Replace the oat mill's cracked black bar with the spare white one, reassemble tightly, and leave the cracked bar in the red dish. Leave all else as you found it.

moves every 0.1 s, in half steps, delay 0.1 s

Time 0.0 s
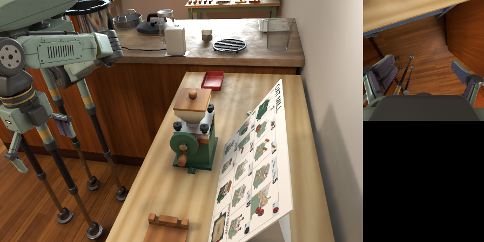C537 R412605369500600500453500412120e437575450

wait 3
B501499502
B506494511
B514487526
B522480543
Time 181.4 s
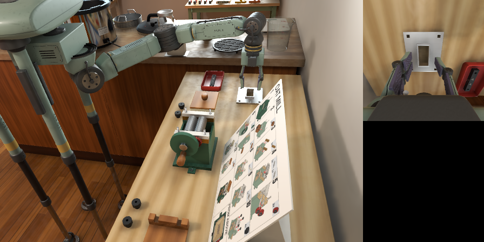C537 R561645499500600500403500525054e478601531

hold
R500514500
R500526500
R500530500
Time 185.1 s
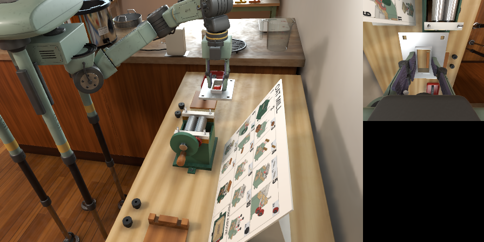C537 R520610443500600500403500524035e477579517

R430498407e509486443
R437504415e509492446
R450510434500500500500e507498458
R472520464e505504478
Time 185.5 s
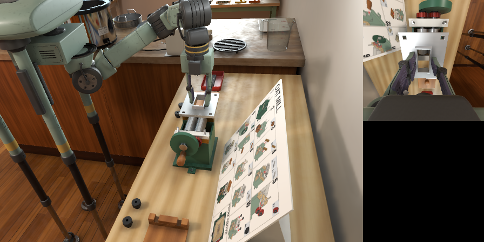C537 R504610423500600500403500524035e479576505

R491526488e505510496
R502518501e504508505
hold
hold
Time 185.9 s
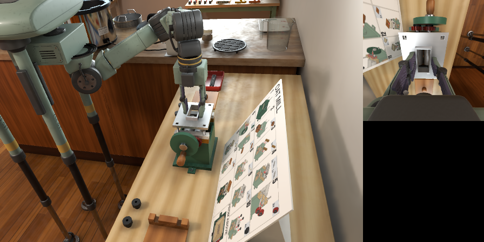C537 R501615418500600500403500524035e480578503

hold
R501502498
R501506498
R500510500
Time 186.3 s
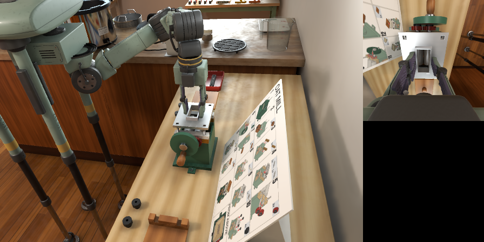C537 R501616418500600500403500524035e480578503

R500510500
hold
R500500500
hold
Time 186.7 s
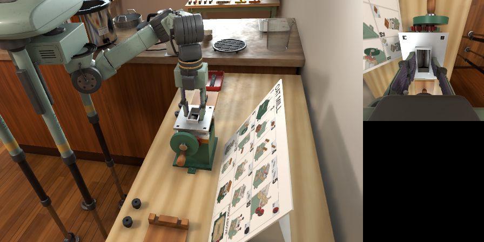C537 R501617418500600500403500524035e481579503

hold
R499506502
R499516502
R500518500
R500512500
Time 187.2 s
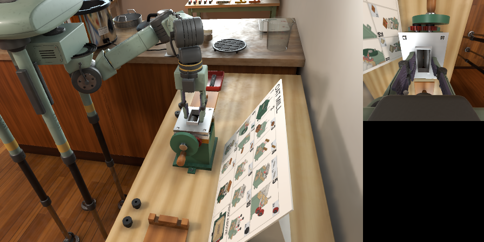C537 R501620418500600500403500524035e481580504

R500506500
hold
hold
R500502500500500500515
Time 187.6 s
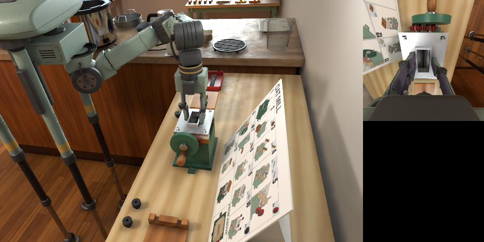C537 R501621418500600500403500524035e481581504

hold
hold
hold
hold
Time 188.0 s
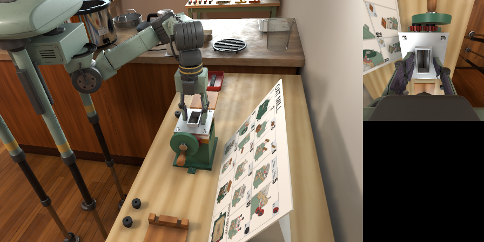C537 R501621418500600500403500524050e482581504

hold
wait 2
R500480500
R499460506500498500500e489478499
R493456537500490500500e482472529
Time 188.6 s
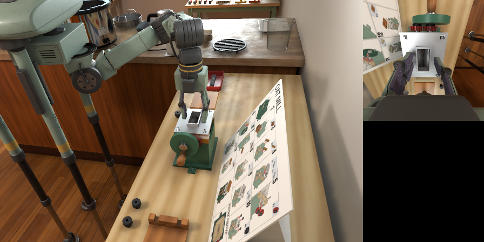C537 R501618418500600500403500524050e481580504

R487466573500482500488e476480564
R482482600500474500500e468488592
R478496611500470500500e461496604
R477506615502468501500e454504609
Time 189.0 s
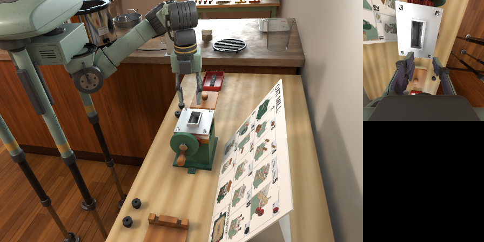C537 R497613438501600500400501506038e474576522

R478514618501468503500e446508607
R479524616501468503500e441516602
R478534614502468501500e439526599
R478540614502468501500e432530595
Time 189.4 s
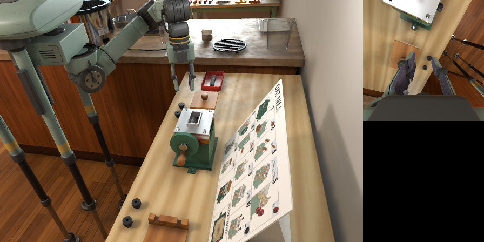C537 R493616460500600499401500485038e465578539

R479544609501470503500e428530586
R481560597501472503500
R484576578502478501500
R493584546502486501500
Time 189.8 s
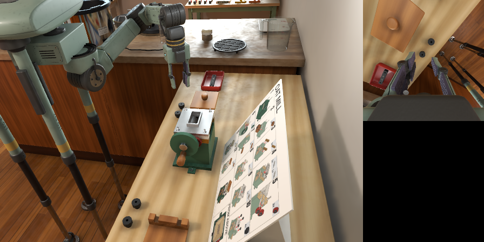C537 R489628482500600499407500464038e450585559

R497584519e488538521
R499564502e497522510
R500540500
R500518500
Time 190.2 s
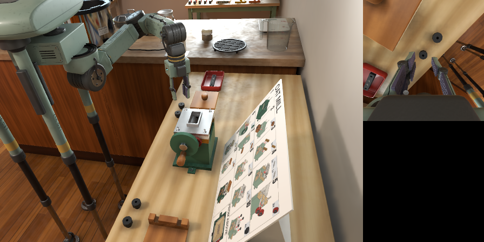C537 R488644486500600500408500460038e446594565

R500506500
hold
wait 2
R500510500
R500522500
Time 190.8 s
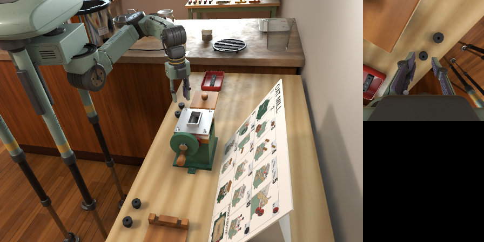C537 R488645486500600500408500460038e446595565

R500526500
R500524500
R500520500
R500514500
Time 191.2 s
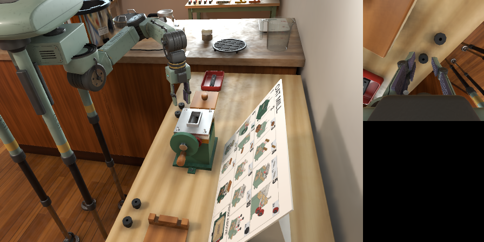C537 R488650486500600500408500460038e446598565

R500508500
hold
hold
R500500500500500500476
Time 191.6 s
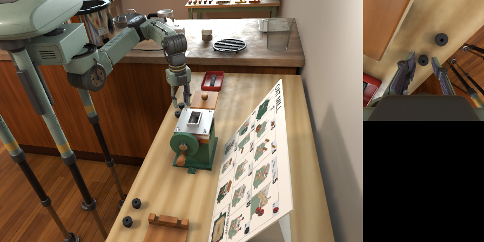C537 R488652486500600500408500460038e446599566

hold
hold
hold
hold
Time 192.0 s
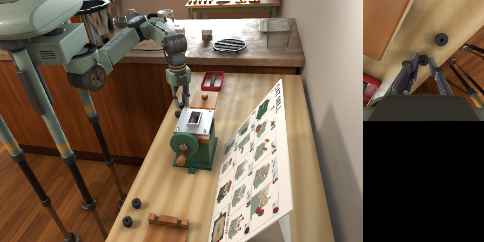C537 R488652486499600500408500460023e446599566

hold
hold
hold
hold
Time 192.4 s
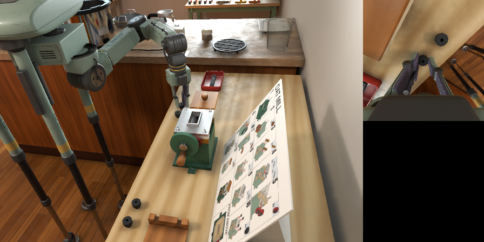C537 R488652486499600500408500460023e446599566

hold
R500480500
R500456500500498500500e495472497
R500426500500488500500e493454492
R502406496500474500500e494444485
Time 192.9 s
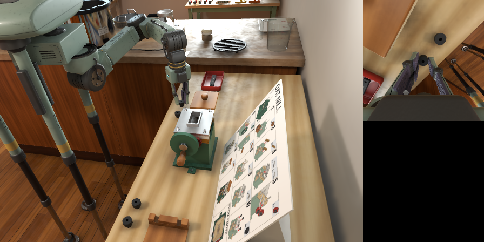C537 R488645486500600500409500459023e445593565

R506402485500444500500e496426475
R511408472500416500500e498412462
R521428450500402500500e525436450
R531448431500400500500e560474442
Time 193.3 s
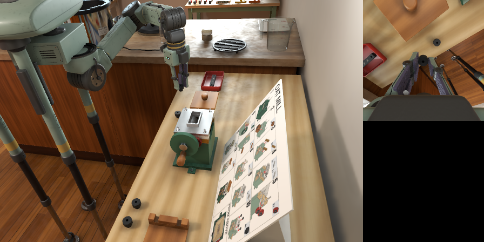C537 R490627483500600500431500427023e445580560

R538462418500398500500e576492432
R539468417500398500500e572492428
R539468412498396499500e561486422
R538468414499400497500e552484422
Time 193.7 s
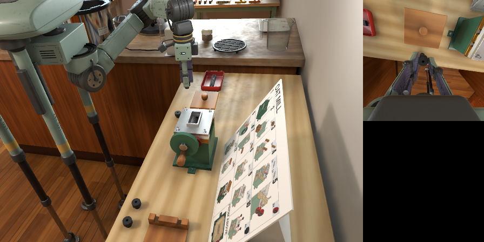C537 R497617466499600501501501400023e459576545

R538470414499398497500e552492419
R539472412499396497500e550496413
R539480412500398500500e541494413
R539488412500398500500
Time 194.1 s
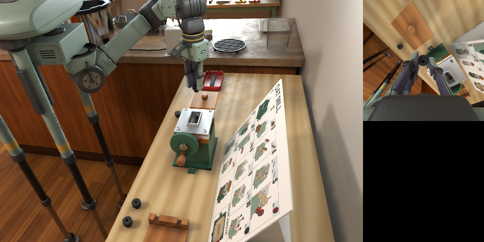C537 R505611448500600500569500427023e470574527

R537502420499406497500e527496419
R530512432499422497500e524510436
R520524461499452497500
R508528486
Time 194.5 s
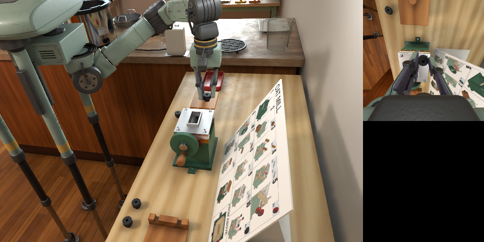C537 R513610430499600500599501486023e476573509

R500518500498498499500
hold
hold
hold
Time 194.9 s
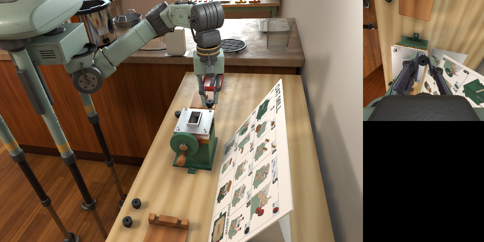C537 R514614428500600500600500494023e477574508

R501506503
R502514501
R502518501
R500516500
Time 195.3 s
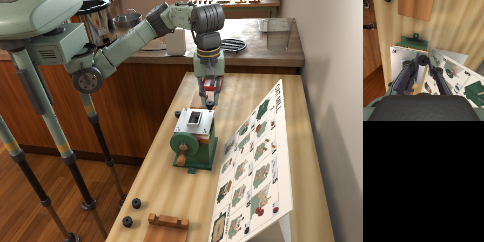C537 R514616429500600500600500494023e478576509

hold
hold
R500502500500548500500
R500502500500596500500e512526500
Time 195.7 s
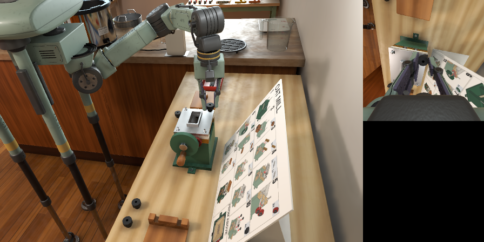C537 R514617429500600500600500490023e478576509

R500502500500616500500
R500502500500618500500e513528498
R499502502500616500500
R499502502500616500500e512524495
